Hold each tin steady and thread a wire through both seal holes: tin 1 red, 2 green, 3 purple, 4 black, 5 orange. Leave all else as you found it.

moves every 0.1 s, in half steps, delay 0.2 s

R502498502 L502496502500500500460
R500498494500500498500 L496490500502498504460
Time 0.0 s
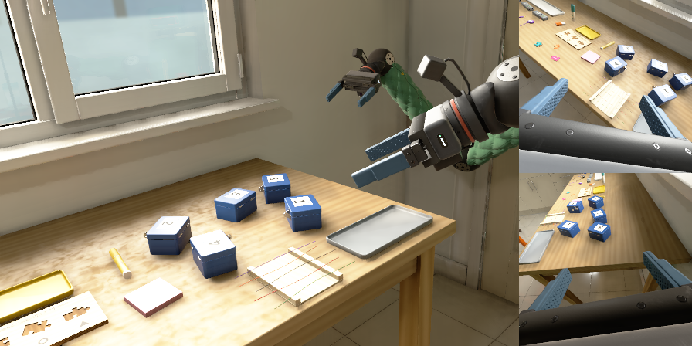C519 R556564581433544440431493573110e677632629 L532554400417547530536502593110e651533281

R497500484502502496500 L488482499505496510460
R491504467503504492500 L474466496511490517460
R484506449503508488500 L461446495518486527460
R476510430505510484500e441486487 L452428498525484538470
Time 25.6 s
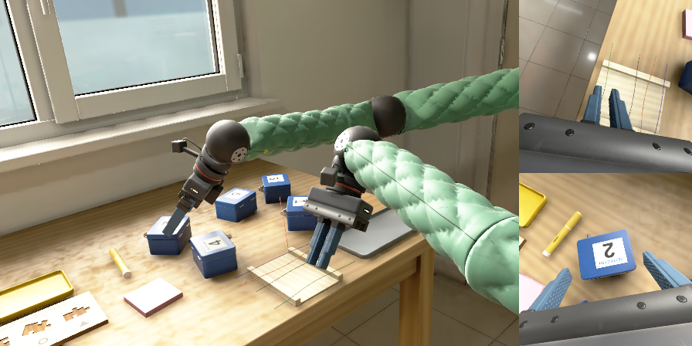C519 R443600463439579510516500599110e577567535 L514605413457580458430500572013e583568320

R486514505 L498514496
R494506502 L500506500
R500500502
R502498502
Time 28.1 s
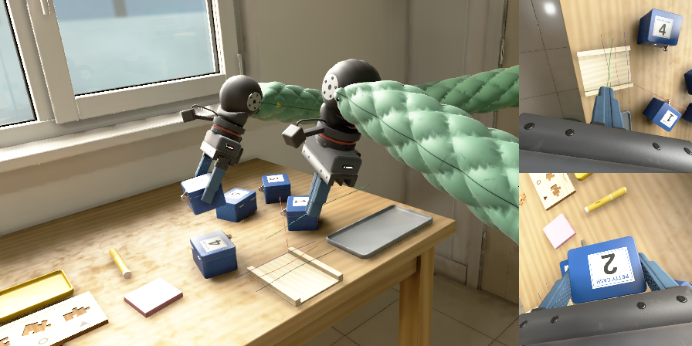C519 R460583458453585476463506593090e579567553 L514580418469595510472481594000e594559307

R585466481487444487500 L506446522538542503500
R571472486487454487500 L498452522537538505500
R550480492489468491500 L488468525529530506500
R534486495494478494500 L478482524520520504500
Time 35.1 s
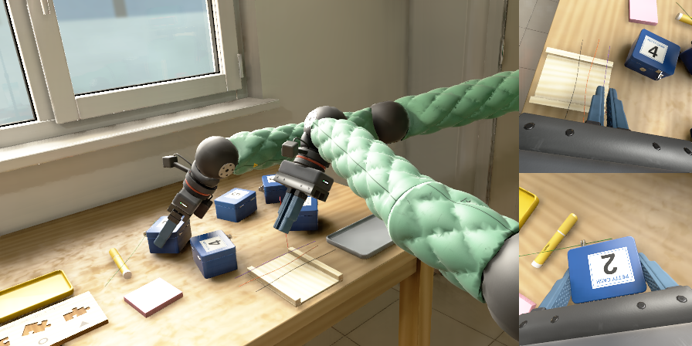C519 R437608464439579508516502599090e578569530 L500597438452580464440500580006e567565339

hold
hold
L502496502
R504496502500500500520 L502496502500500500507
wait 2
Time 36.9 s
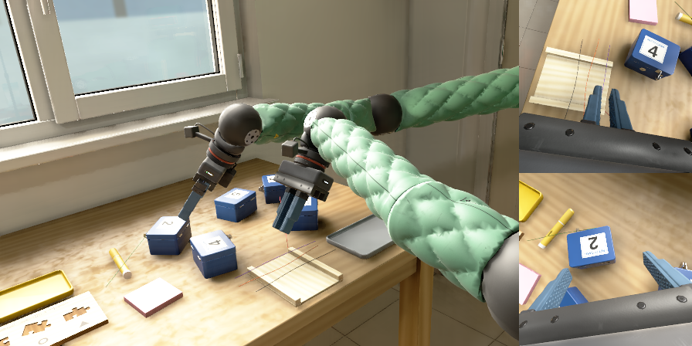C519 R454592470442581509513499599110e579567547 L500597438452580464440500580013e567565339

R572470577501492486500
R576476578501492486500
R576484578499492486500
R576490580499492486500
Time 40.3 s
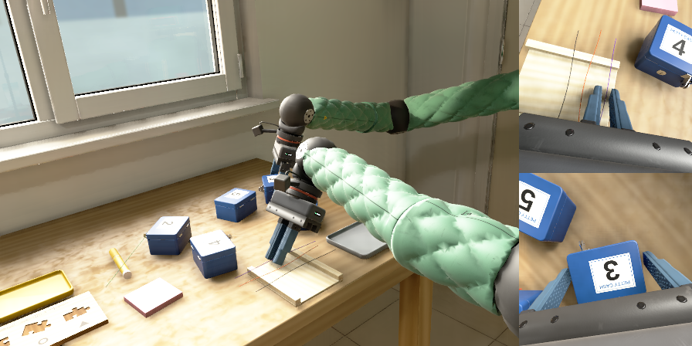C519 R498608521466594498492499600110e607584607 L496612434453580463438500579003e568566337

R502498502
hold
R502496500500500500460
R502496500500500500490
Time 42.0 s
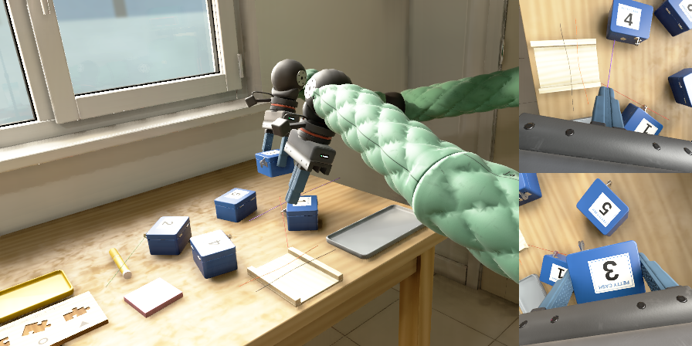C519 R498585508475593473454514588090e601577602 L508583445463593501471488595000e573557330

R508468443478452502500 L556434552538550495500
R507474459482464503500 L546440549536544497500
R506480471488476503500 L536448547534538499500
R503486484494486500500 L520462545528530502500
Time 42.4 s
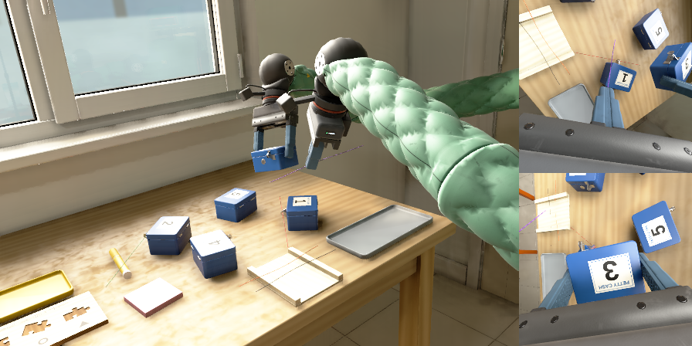C519 R499578493490586451424525560090e596578594 L519570456477590536504464593000e577558325

L503478538522522502500
L489492533514514501500e487516517
L482500523506506500500
R504496502 L483502515
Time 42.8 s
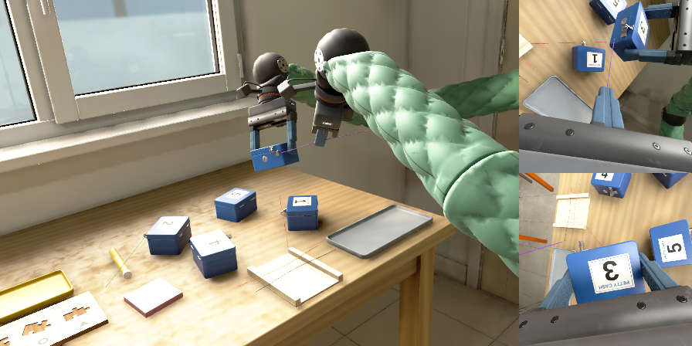C519 R500576489496583445417528548090e594579590 L524562465487580558525446580000e577561325

L491500509
L496498506
hold
hold
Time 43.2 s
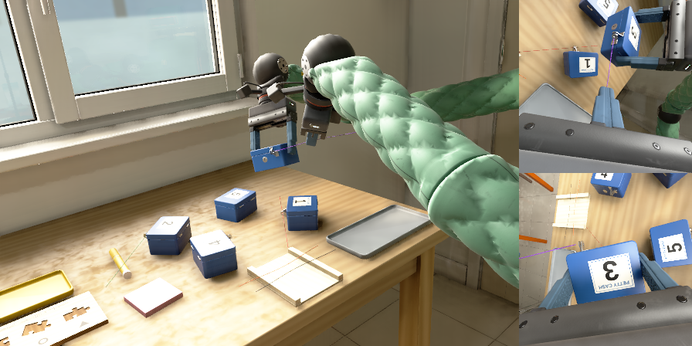C519 R500576489496583445417528549090e594579590 L520563468489579561526444578000e575562327

hold
L502498502
L502498504
hold
L502498504
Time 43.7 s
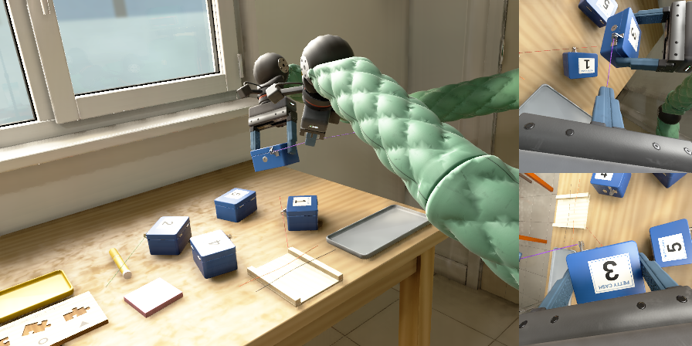C519 R500576489496584445417528549090e594579590 L520563468489579561527444578000e575562328

L498498504
L494500506
L490500507
L491502509500500502500
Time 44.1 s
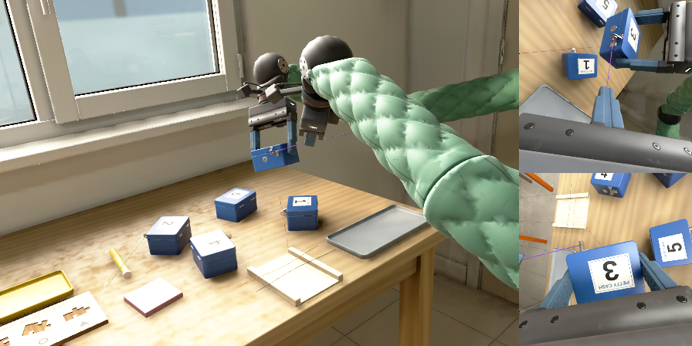C519 R500576489496584445417528549090e594579590 L519563469489579561527444578000e574562328

L489508509505502508500
L487514509509504515500
L481516510514504521500
L477516512516504523500
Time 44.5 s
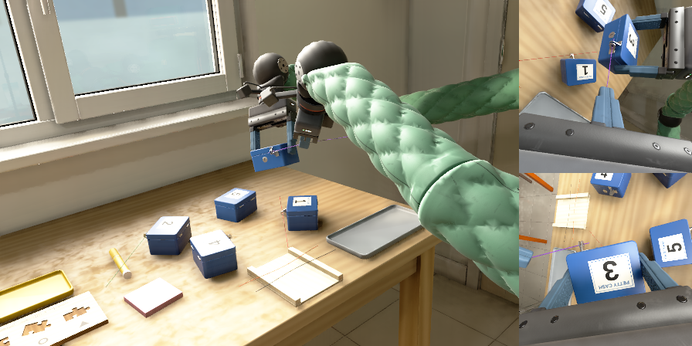C519 R500576489496584445417528549090e594579590 L516565471487577562529443577000e574563329

L475516514516504525500
L475514516516504525500
L475508518516504523500
L477506518514504521500
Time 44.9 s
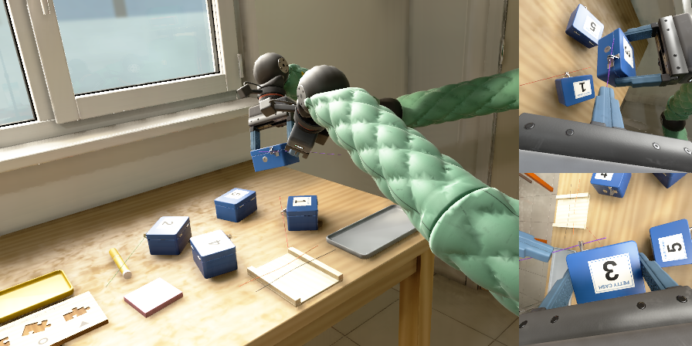C519 R500576489496584445417528549090e594579590 L511569473477566571542441569000e577569327

L479502516514504519500
L485498511511504515500
hold
L500496502500500504500
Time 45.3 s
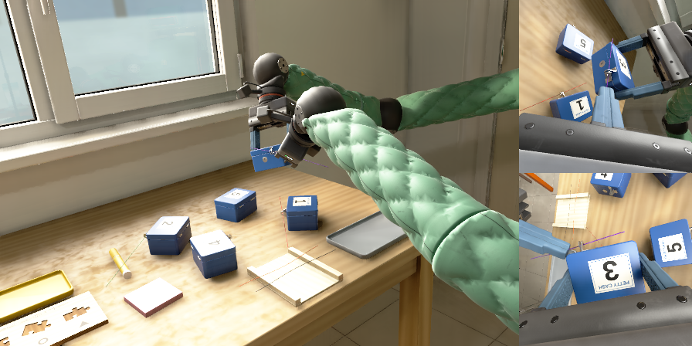C519 R500576489496584445417528549090e594579590 L506571476471556577551441562000e578574326

hold
hold
L504496502500500500510
L504496502500500500508
hold
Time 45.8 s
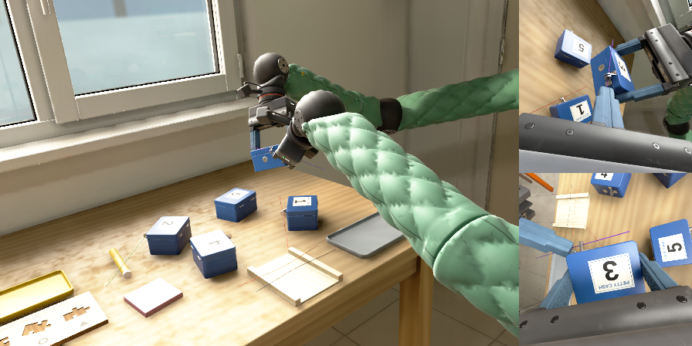C519 R500576489496584445417528549090e594579590 L505571476469553579554442560000e579575326

hold
hold
L506492494
L509486485
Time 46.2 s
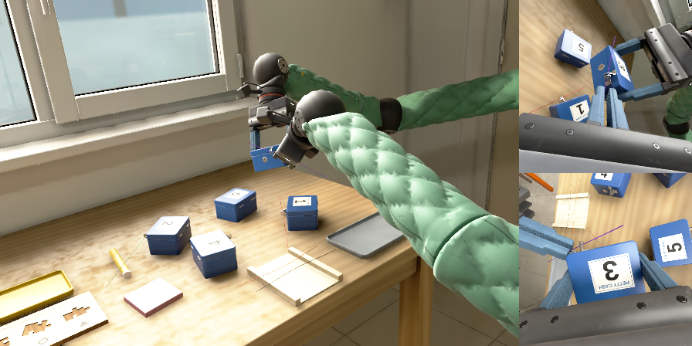C519 R500576489496584445417528549090e594579590 L505571476470553579554442560006e579575326

L514482469498496496500
L517482455491490493500
R503498510500506500500 L519486438485482489500
R504500520500514500500 L523494430479476486500e522462468
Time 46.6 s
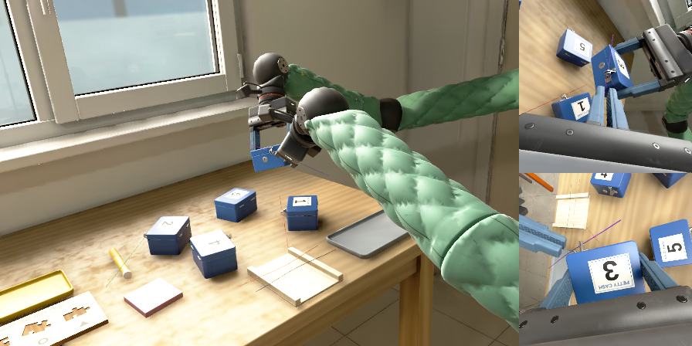C519 R500576489496584445417528549090e594579590 L506569474470554579554441561006e581574323

R505504534502524498500 L524506420472468480500
R504506546504534494500 L524514416466460477500
R503510562505546492500e523510534 L522520416464456479500
R504512572505554492500e529514540 L519522412465452483500
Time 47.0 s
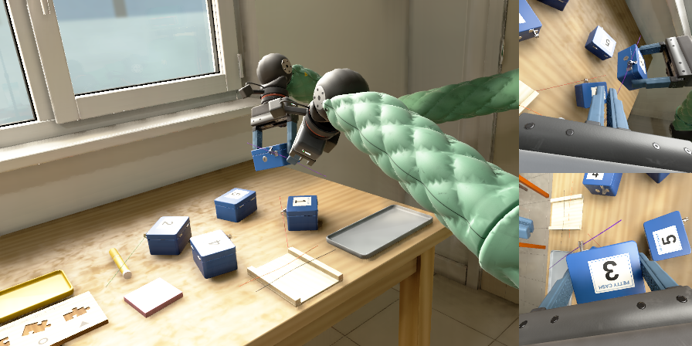C519 R500577493491584447423528557090e597580594 L510568458463568564535447577006e586565316

R506512574503556492500 L521524414467452487500
R506514576503558490500 L521526410465448491500
R506520572503554490500 L521530410465448495500
R505528564501548490500 L521530412466448499500
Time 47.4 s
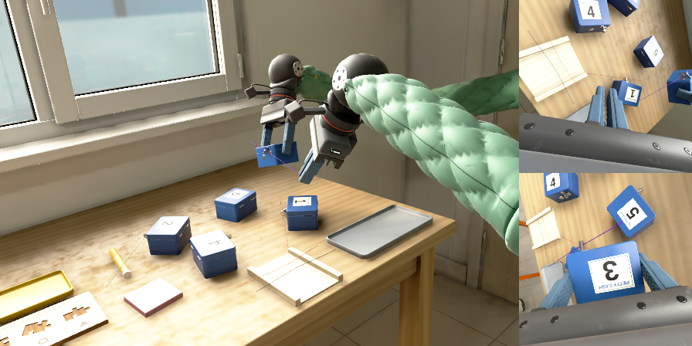C519 R500580506478587455451530582090e603581604 L514574439457585531500465594006e589559312

R506540552501538492500 L523534412468448504500
R505554538502526496500 L521534414469450508500
R504562520502514498500 L520530424473456508500
R503568508504508500500 L517524436475462510500
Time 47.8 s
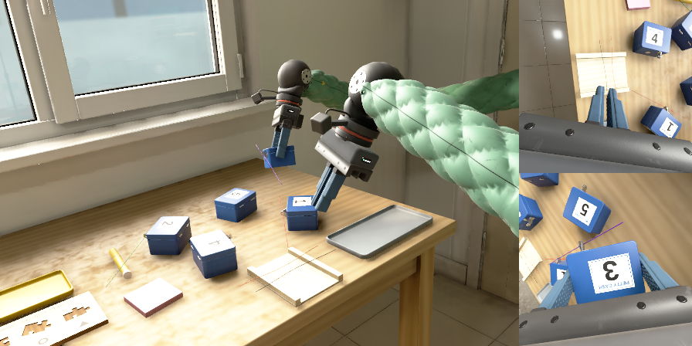C519 R501586519470589465482531593090e610583612 L518580422453588498467485593006e591558310

R502560500510504501500 L515516455481472508500e494504504
R504548498516500503500 L510510471488482505500
R504532496522498502500 L507502487494490502500
R504520494526500502500
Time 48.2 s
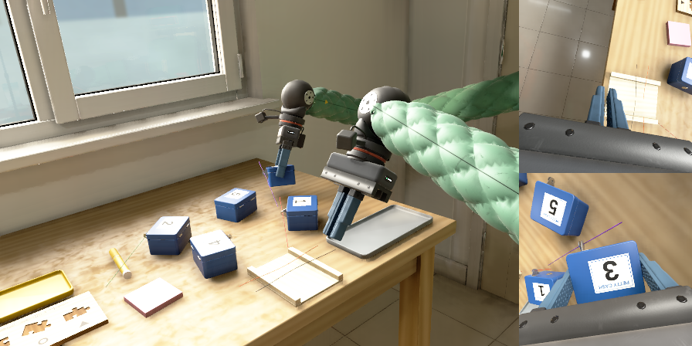C519 R501600522468590471492528596090e613589613 L521586407453582468441498581006e593559309

R504510494526500502500
R504506496524500502500
R502502498518500503500
R502500498510500501500
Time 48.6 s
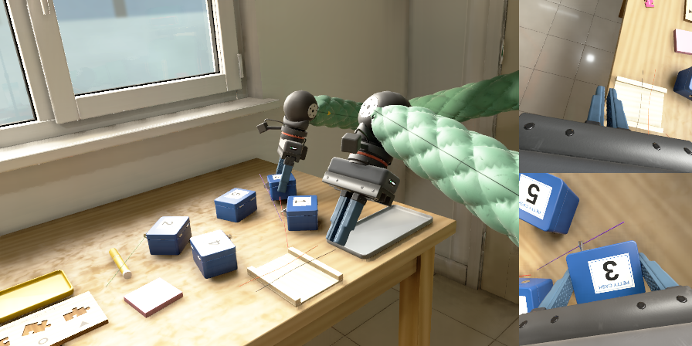C519 R502607521467593486492512599090e610586610 L522587404454580462436500577006e593559309

hold
R502496502502500500500
hold
hold
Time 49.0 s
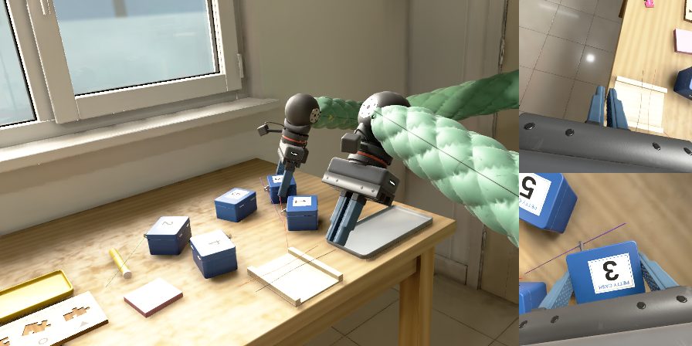C519 R502608520466594497492500600090e608584609 L522587404454580462436500577006e593559309

R502498500500500500520 L502496502500500502507
hold
hold
hold
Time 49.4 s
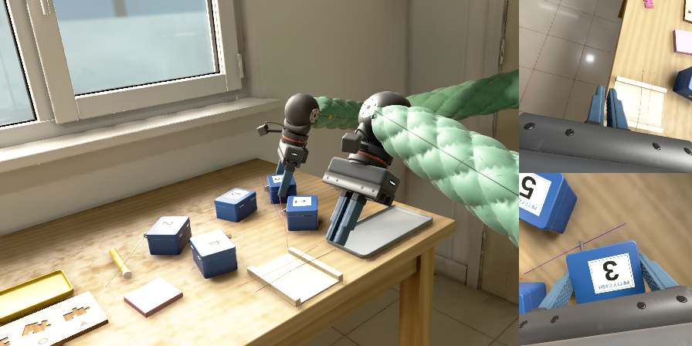C519 R502608521466594497491500600090e608584609 L522587404453580462436500577006e593559309

hold
hold
R504490502
R508482501
R512468501500498502500
